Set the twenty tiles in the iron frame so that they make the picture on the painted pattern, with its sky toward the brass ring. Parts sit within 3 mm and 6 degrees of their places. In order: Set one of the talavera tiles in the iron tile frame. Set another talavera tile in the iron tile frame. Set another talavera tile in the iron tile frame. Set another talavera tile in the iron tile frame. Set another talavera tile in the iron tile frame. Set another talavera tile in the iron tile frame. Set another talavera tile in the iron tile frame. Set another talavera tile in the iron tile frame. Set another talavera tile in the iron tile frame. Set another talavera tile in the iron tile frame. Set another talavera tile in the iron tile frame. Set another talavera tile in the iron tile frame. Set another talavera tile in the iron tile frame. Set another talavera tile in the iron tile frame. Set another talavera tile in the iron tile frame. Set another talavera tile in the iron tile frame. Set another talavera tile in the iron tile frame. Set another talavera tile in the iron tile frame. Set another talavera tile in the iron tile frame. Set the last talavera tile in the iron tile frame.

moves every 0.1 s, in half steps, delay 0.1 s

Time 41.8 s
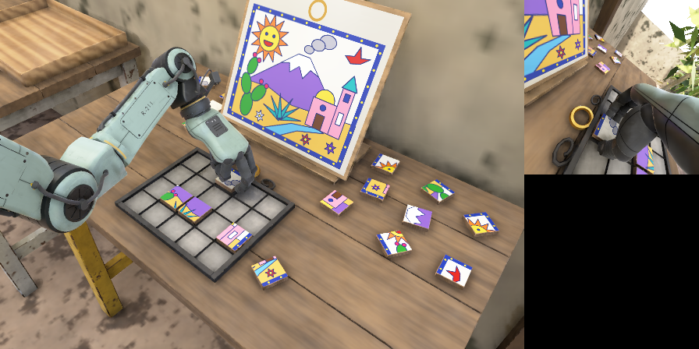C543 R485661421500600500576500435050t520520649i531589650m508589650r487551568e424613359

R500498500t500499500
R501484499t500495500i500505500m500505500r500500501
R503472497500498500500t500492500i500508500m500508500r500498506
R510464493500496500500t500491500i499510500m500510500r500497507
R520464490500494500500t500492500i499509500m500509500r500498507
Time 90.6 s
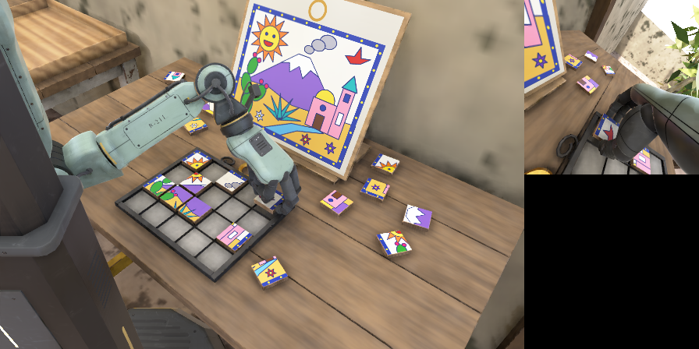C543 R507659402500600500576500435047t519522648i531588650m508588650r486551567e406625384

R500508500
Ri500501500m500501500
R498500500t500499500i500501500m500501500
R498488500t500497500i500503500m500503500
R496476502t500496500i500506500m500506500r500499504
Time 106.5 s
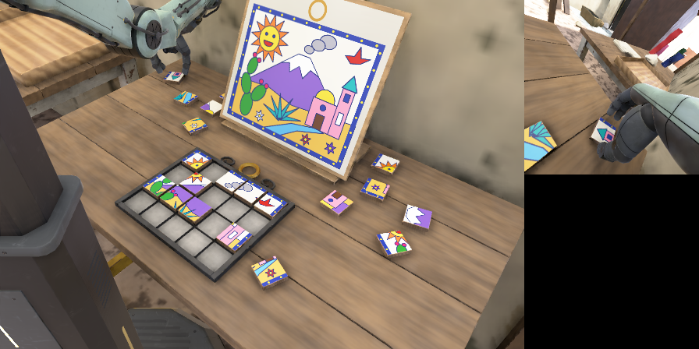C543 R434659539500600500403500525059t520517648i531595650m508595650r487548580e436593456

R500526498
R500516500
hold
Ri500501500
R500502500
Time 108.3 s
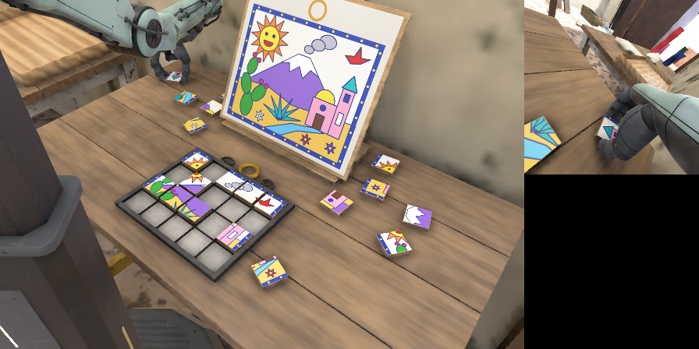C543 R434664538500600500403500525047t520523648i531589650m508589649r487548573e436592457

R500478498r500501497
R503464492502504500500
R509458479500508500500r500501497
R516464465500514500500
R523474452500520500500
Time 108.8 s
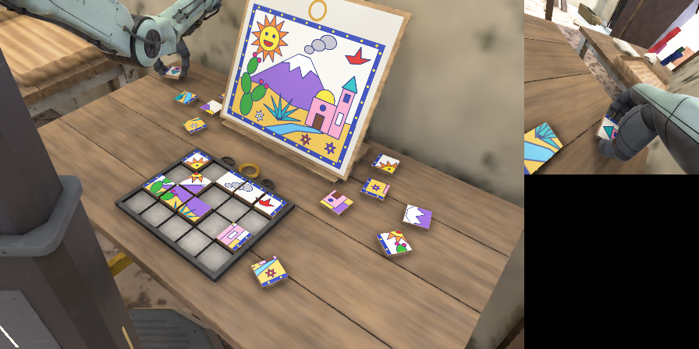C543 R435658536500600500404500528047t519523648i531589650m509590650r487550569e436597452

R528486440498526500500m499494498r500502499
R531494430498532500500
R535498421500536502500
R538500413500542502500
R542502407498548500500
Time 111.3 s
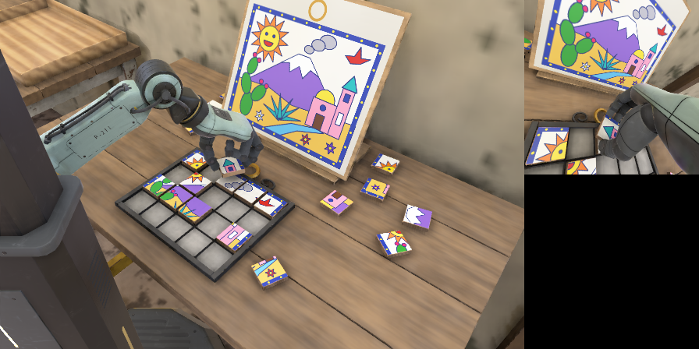C543 R485654424500600501596500527047t519523648i531589650m508589649r487552567e385621372

R533502433498564498500
R531502434496564498500
R530500436496564500500
R530500436498564500500
R526504444498556498500
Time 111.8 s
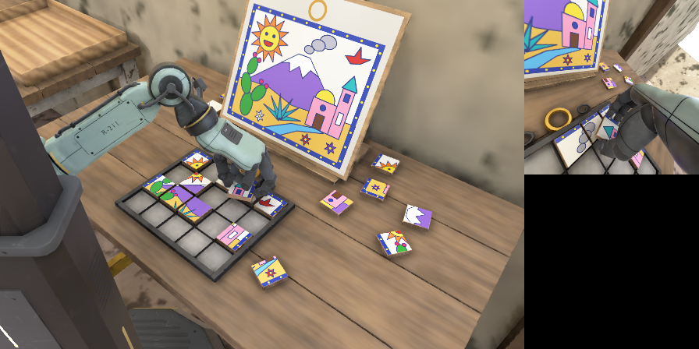C543 R493654406499600501594501467047t520523648i531589650m508589650r487552567e389622376

R521508454496542500500
R516512467498528500500
R510514477498516500500
R505514486
R501512492
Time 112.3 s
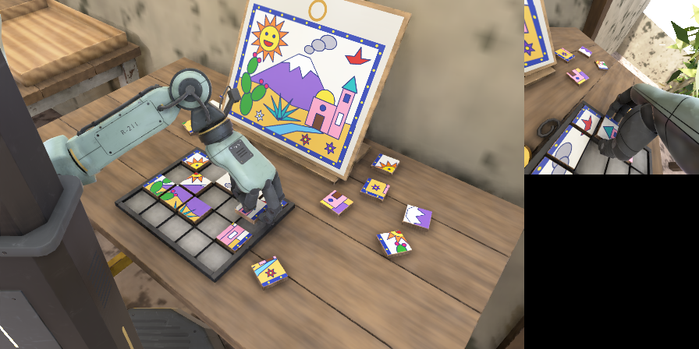C543 R498656394500600501577501436047t520523648i531589650m508589650r487552567e395624380

R500508496
hold
hold
R500508500t500511499m500495499
R498516498t500505500i500497500m500498500
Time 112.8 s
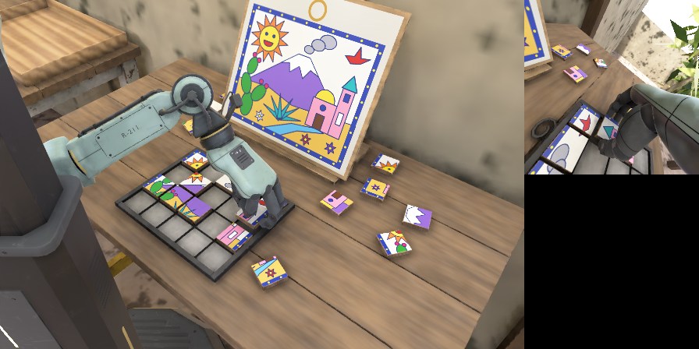C543 R499658393500600500577500436047t520523648i531589650m508589650r487552567e395624380

R496514498500498500500t501500500i500501500m499500500
R498506500t500500499m500501500
R500502500t500499500i500501500
R500500500i500501500m500501500
R500488500t500498500i500502500m500502500
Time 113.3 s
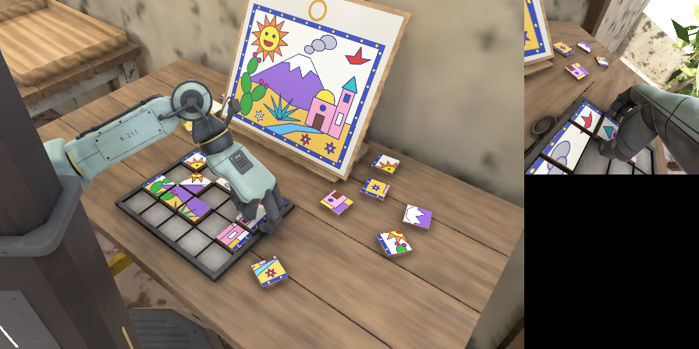C543 R498661393500600500578500437051t520521648i531591650m508591650r487552567e394624379

R504476502t500496500i500505500m500505500r500498505
R512474503500494500500i500504500r500498506
R524478504500488500500r500499506
R545482507500478500500r500499507
R563486512500468500500r500499506
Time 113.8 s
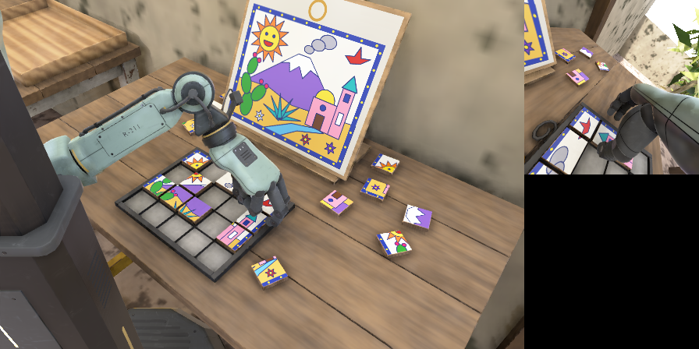C543 R501656394500600500580500440059t520517649i531595650m508595650r487550573e397624381

R579492514500460500500r500498505
R593496517500452498500r500499502
R600498521500446498500
R598500523500444498500
R594500527502444498500
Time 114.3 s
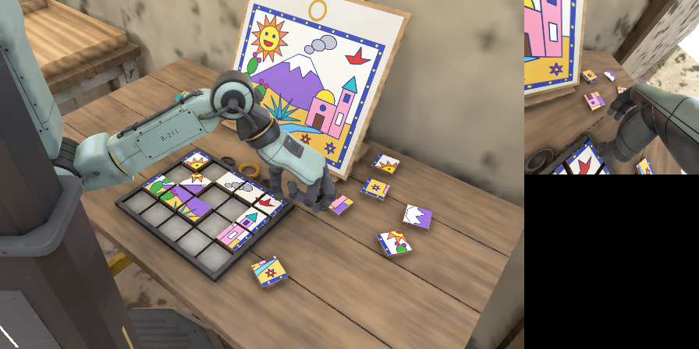C543 R523654398499600500597501477059t520517649i531595650m508596650r487548579e414625386

R590500532502442498500
R589498536502442498500
R585498540502442498500
R582500548502442498500
R580500557502444498500
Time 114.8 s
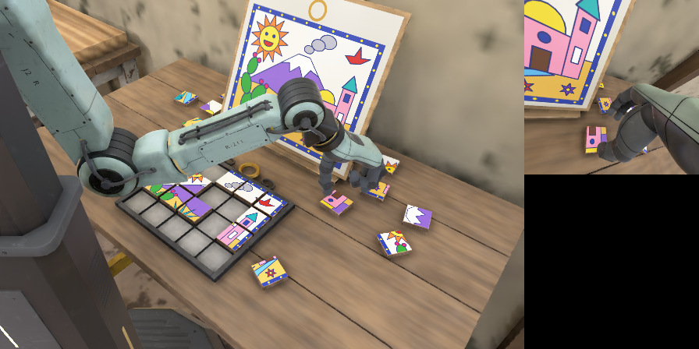C543 R548654407499600499595501532059t520517649i531595650m508596650r487548579e439621388

R577498565502448498500
R571498571502452498500
R563500576502460500500
R555502576502466500500
R543504569502472498500
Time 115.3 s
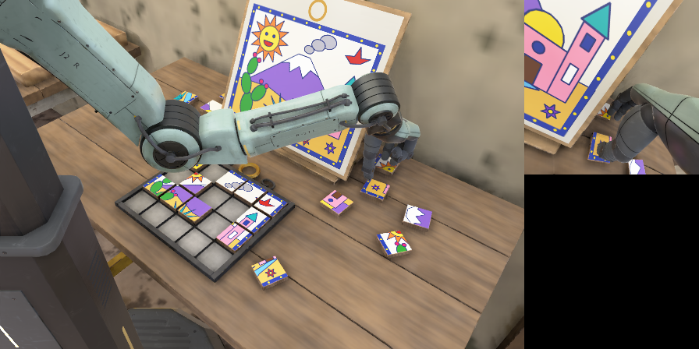C543 R569654425499600500570501572059t520517649i531595650m508596650r487548579e467608391

R532508556502478498500
R517512537500486498500
R507514518
R501514508502498500500
R498510504
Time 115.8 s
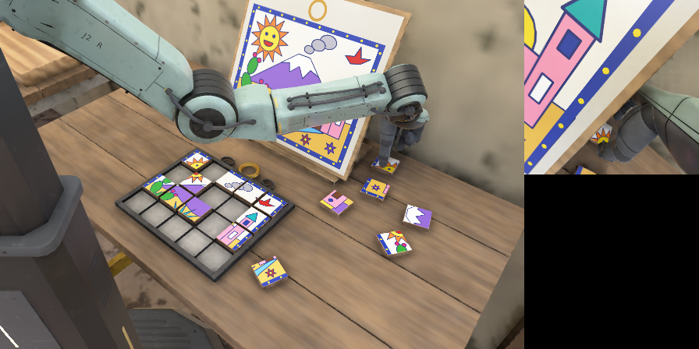C543 R577656437500600499556501583059t520517649i531595650m508596650r487548579e479598396

R498508500
hold
hold
hold
hold
R501492488500508498500t500499500i500501500m500501500
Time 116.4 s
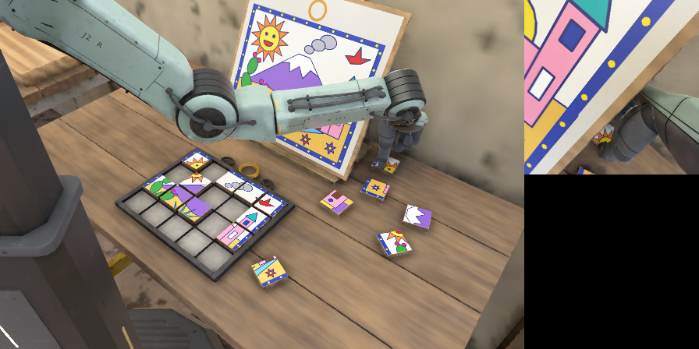C543 R577658437500600500556500583059t520517649i531595650m508596650r487548579e479598396

R500486474500520498500t500495500i500505500m500505500
R499484460500530500500t500492500i500508500m500508500
R496486448500540502500
R494490438500550500500
R488494437498556500500
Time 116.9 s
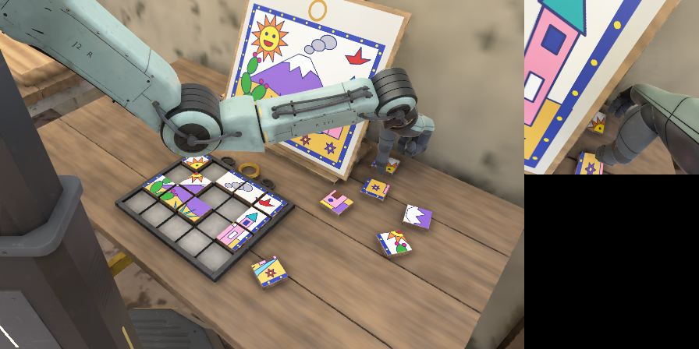C543 R576654427500600500576500565074t520510649i531603650m508603650r487548579e473604394

R482496441498560500500
R476498448500560500500
R469500456498560500500
R463502462498560500500
R458502469498560500500
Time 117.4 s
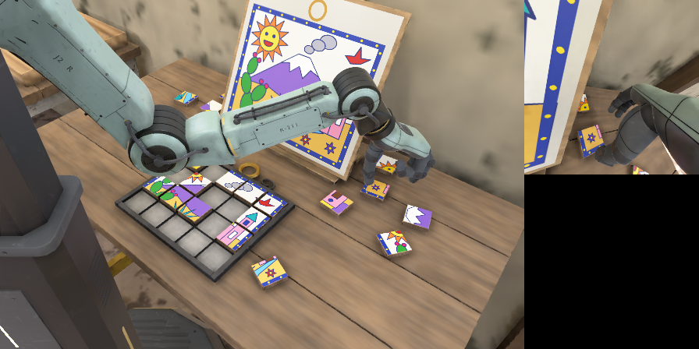C543 R570653412500600501599500513075t520509649i531603650m508604650r487548579e458613392

R452502473498560502500
R447500484498560502500
R441502490498560500500
R434502497498560502500
R432504501498558502500
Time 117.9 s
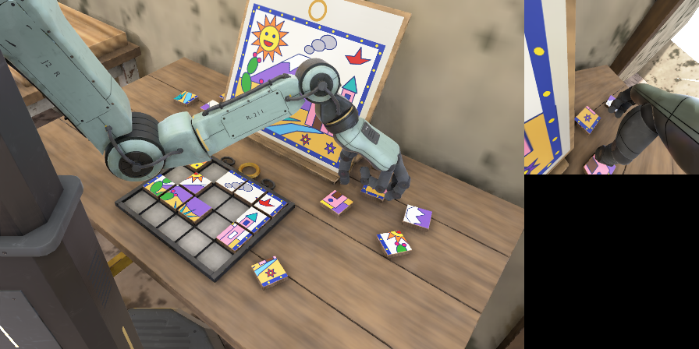C543 R555654407501600501590499457075t520509649i531603650m508604650r487548579e446619394

R440506502498548502500
R452510503498536502500
R472514500498522504500
R486516495498510504500
R495514492
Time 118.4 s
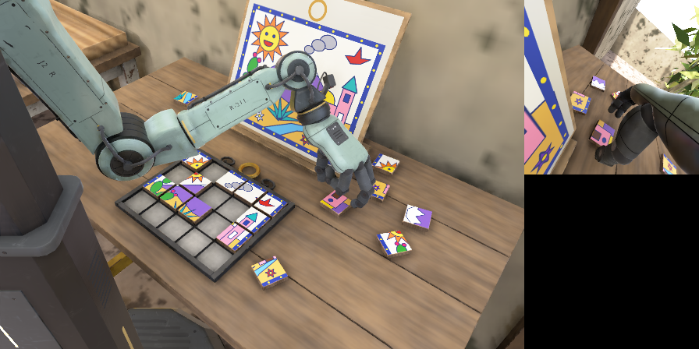C543 R543656407501600500570499428075t520509649i531603650m508604650r487548579e440620397

R500514494
hold
R500502500500500500500
hold
hold
R500514500t500503500i500498500m500498500
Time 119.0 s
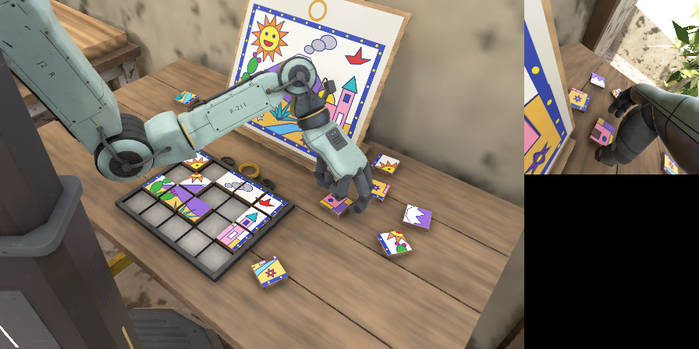C543 R543658406500600500569500428075t520509649i531603650m508604650r487548579e440621396

R498530500t500507500i500494500m500495500
R498532500t500510500i500491500m500492500
R500524502t500511500i500490500m500490500
R500512500t500510500i500490500m500489500
Rt500509500i500489500m500489500
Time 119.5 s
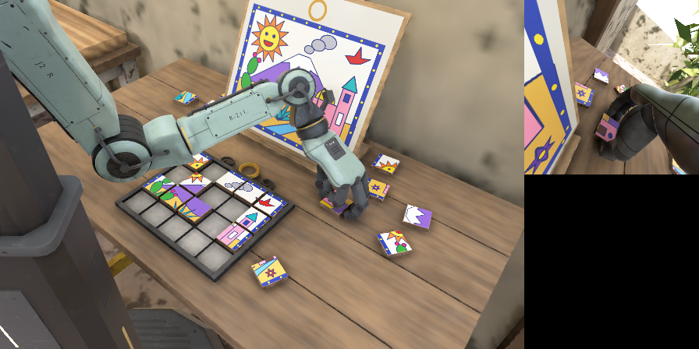C543 R543664406500600500569500428054t520519649i531593650m508593650r487548579e439621396

Rt500508500i500495500m500495500
R500504500t500501499i500500499m500500499
Rt500507498i499498499m500498498r500500498
Rt501511498i499495499m500495498r500500496
R500500500t501512499
R500486498t501513498i500494499m500494499r500500496
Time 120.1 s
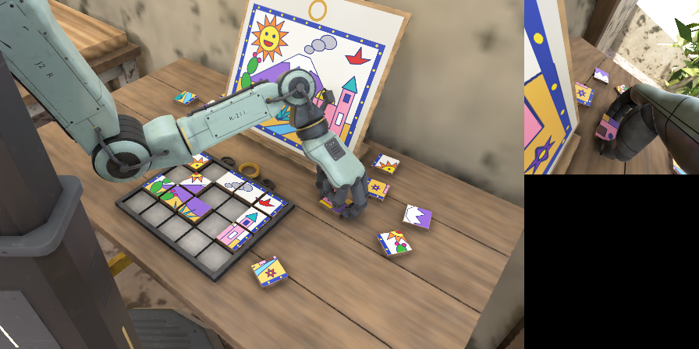C543 R543664406500600500569500428048t520521648i531589650m508589649r487548577e439621396

R500468498i500493499r500500497
R500452500m500493499r500500497
R500448502r500501497
R500458500
R500474500r500501497
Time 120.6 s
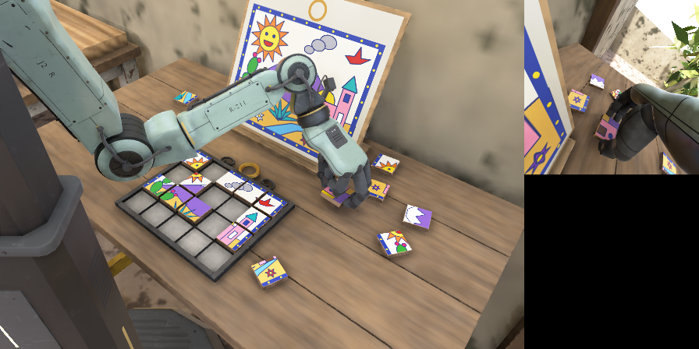C543 R543655406501600500569500428047t520522648i531588650m508588650r487549572e440620397

R500488500
Rr500501498
hold
Rr500502499
B500500501
B496500503
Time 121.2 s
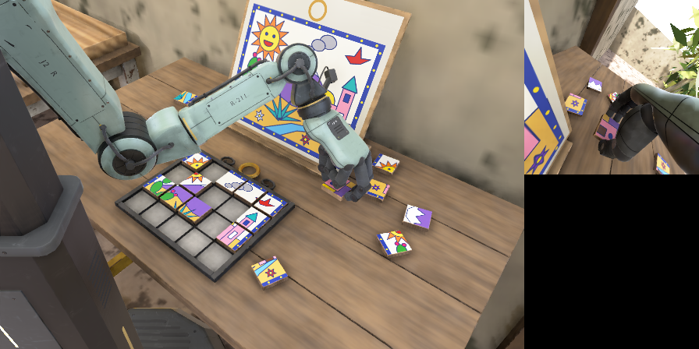C543 R543652406500600500569500428047t520522648i531588650m508588650r487551568e441620397

B490500508
B483500515
B476500521
R498498498 B468499526
B462499531
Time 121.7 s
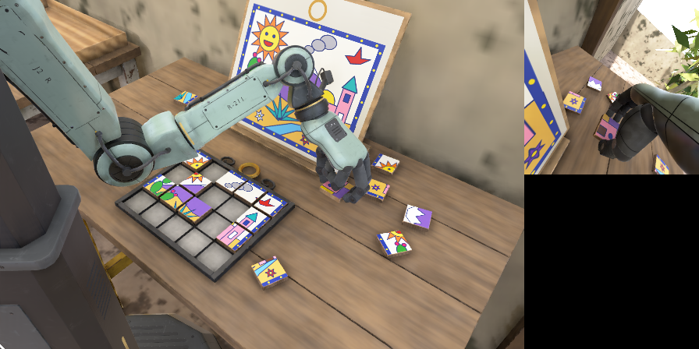C543 R541652404500600500572500431047t520522648i531588650m508588650r487552568e440620391

B457499535
B452498539
B447498543
B444498544
B441497547
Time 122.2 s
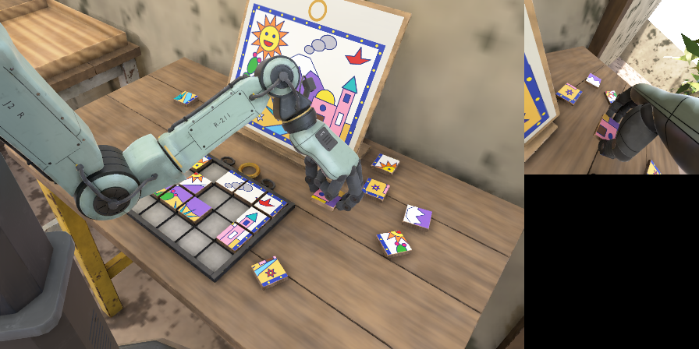C543 R536652397500600500581500441047t520522648i531588650m508588650r487552568e438620370

B439497549
R500500502500498500500 B437497548
B437497549
B438497549
B439497548
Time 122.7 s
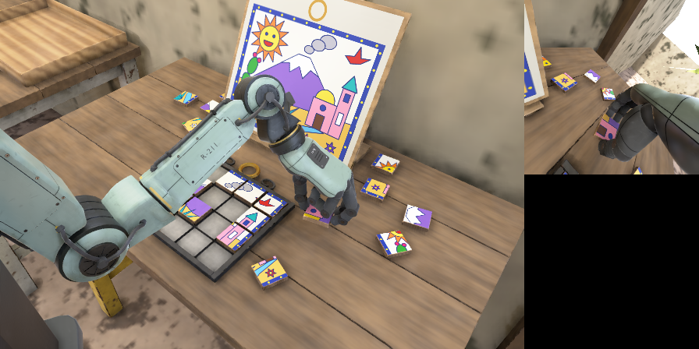C543 R531652387500600500591500459047t520522648i531588650m508588650r487552568e439620341

B441497546
B444497544
B448498540
R500500500t502513498i499494499 B453498536
B458498533
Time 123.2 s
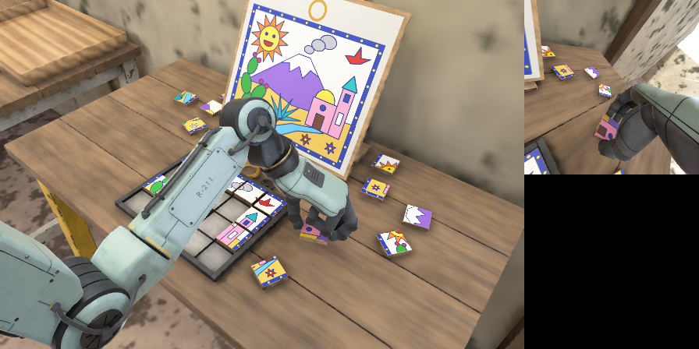C543 R528652376500600500597500475047t520522648i531588650m508588650r487552568e446620315

B463499529
B470499522
R502500501 B477499518
R502500501 B483499513
B490499507
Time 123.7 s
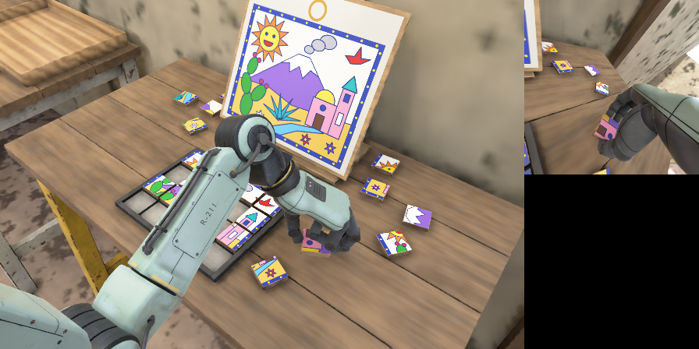C543 R528652369500600500599500486047t521522648i531588650m508588650r487552568e452620300

B497500500
B500500490
B501500477
R501500498500502500500 B501500464
B500500454
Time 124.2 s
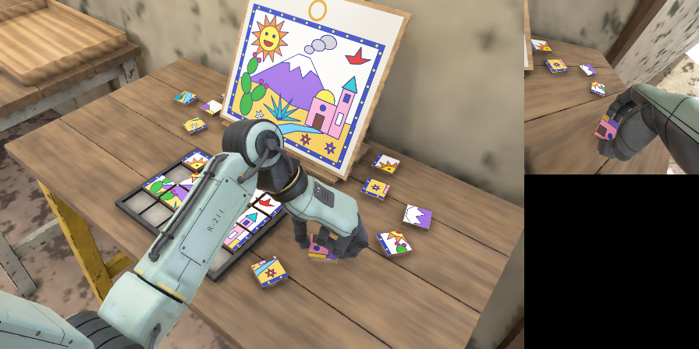C543 R532652365501600500599499483047t521522648i531588650m508588650r487552568e455620298

B500500448
B500500445
R500498500 B500500447
Rt500513498 B500499454
B500499464
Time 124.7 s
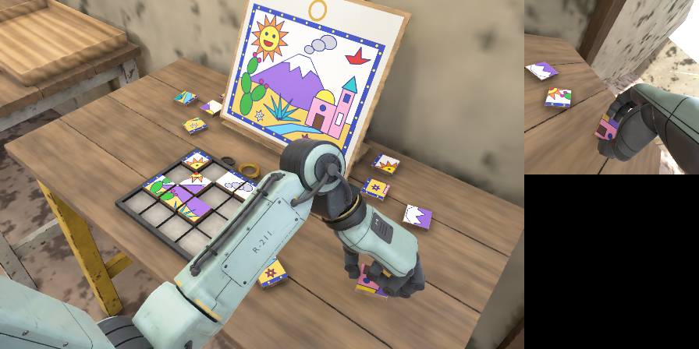C543 R552652347500600500593500464047t521522648i531588650m508588650r487552568e463620296

B500499476
R497500501
R497500503
hold
hold
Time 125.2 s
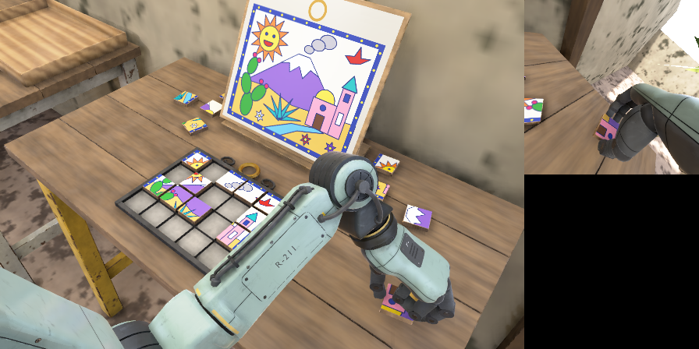C543 R558652339500600500590500456047t520522648i531588650m508588650r487552568e466620295

hold
R493500504500492500500 B500500500
R482500511500482500500
R470500516500470500500
R460500522500460500500
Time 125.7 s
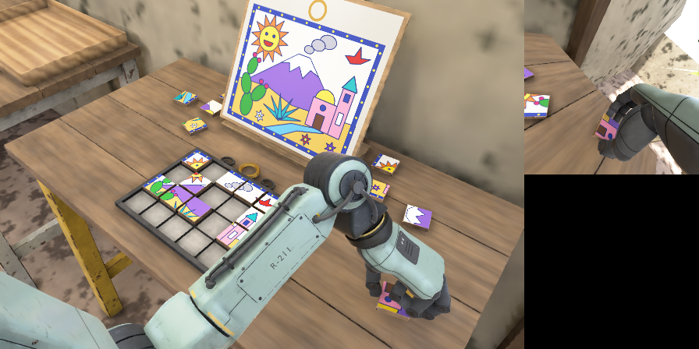C543 R556652340500600500593500463047t520522648i531588650m508588650r487552568e464621294

R452502528500452500500
R446502534502444501500
R442502535502442501500
R442500535500442500500
R442500533499440502500
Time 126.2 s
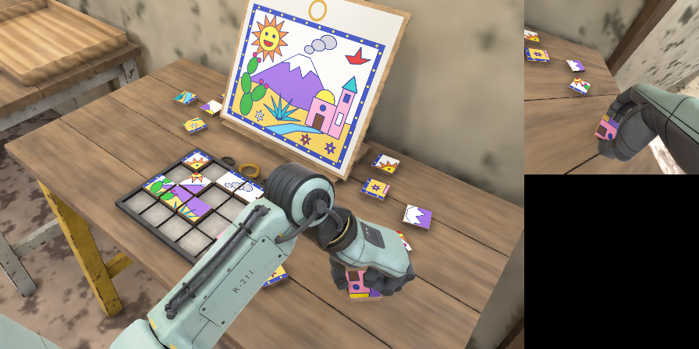C543 R543652348501600500600499509047t520522648i531588650m508588650r487552568e454624286

R442502533501440502500
R444502536502442501500
R444502536502442501500
R442502535501440502500
R444500536501440502500
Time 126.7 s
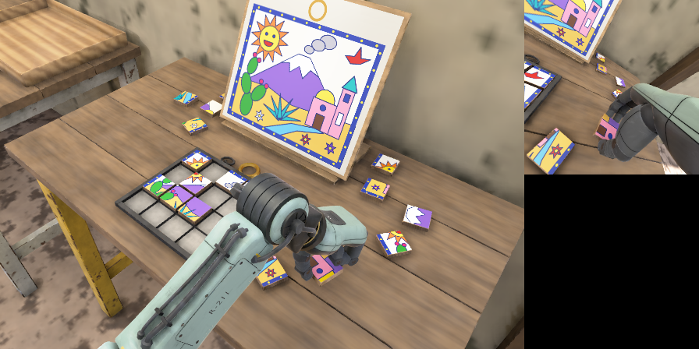C543 R527653358501600499579500561047t520522648i531588650m508588650r487552568e447625280

R444500534501442502500
R444502534501442502500
R444502536501440502500
R444500536501440502500
R444500536499442502500
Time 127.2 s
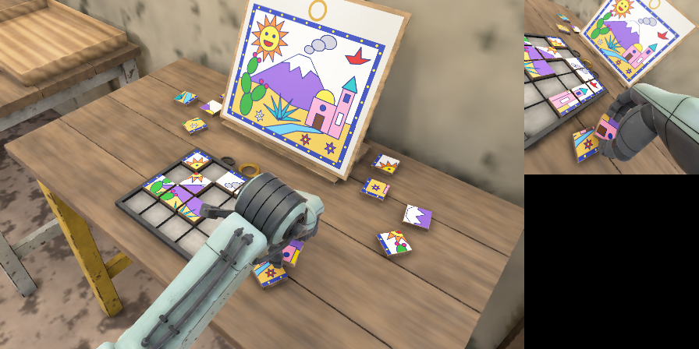C543 R511653367501600500534500594047t520522648i531588650m508588650r487552568e448625281

R444502536499442502500
R444502536501440502500
R442502535501440502500
R444500536499442502500
R444500536499442502500
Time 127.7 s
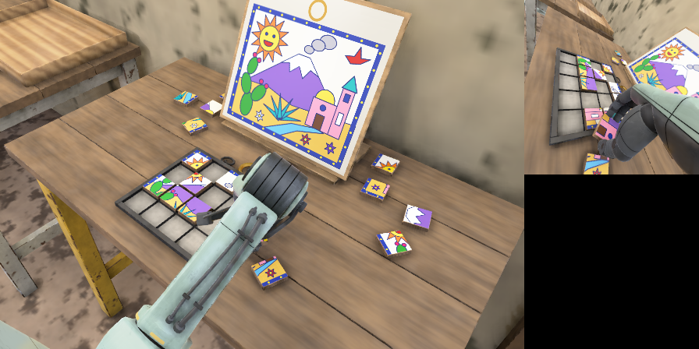C543 R496654377501600500478500597047t520522648i531588650m508588650r487552568e453624287

R444500536499440504500
R444502536499442504500
R453504532499452502500t499512498
R463508527499464502500
R478510519499478502500
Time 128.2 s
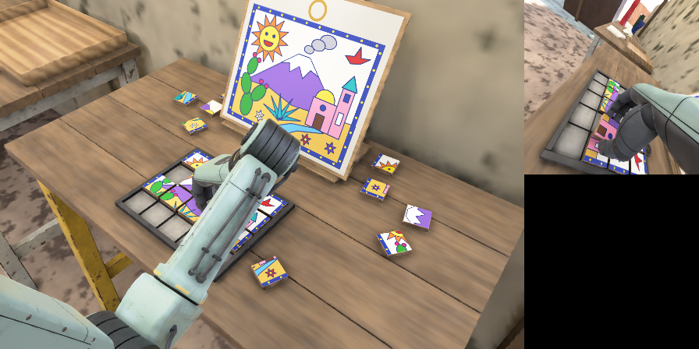C543 R481654387501600500431501573047t520522648i531588650m508588650r487552568e458621300

R490512514500490500500
R495512511
R496510507
R499506504
hold
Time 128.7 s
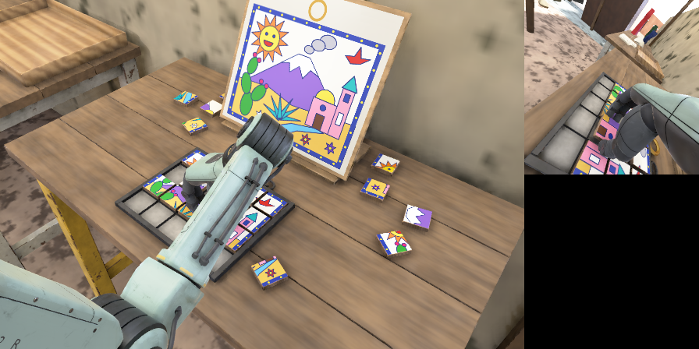C543 R477658390501600500424501565047t519522648i531588650m508588650r487552568e459619303

Rt501513499m499493498
hold
Rt501510499i500496500m500495499
R501504498t500503499i500499500m500498500
R501510498499502502500t500500499i500501500m501500500
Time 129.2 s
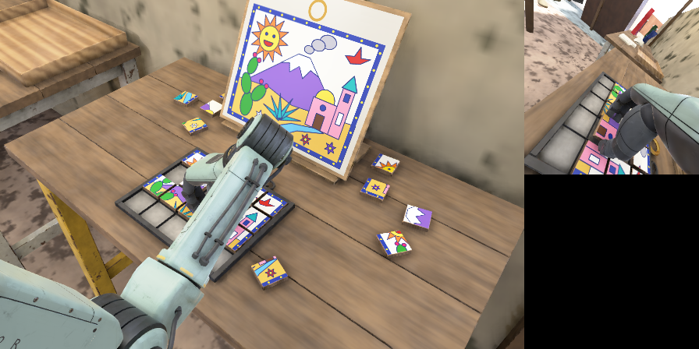C543 R477658391501600500424500565047t519522649i531588650m508588650r487552568e459619303

R501510498t500499500m500501500
R500506500502500501500i500501500
Rt500499500i500501500m500501500
R500498500t500498500i500503500m500504500r500499501
R500488500t500494500i500507500m500508500r500498505
